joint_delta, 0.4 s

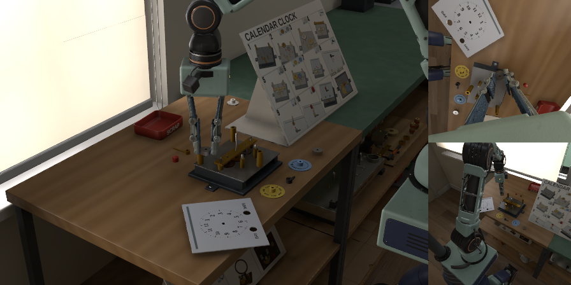R joints 4 26 27 102 -15 54 -92, 494 140 106, 1 0 -100, 85 52 1, 22. Torso joints 276. Base. Camera -146 1007 671, 51 -72 -46, -82 -58 0

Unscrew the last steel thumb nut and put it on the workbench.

R399507395468553505957478
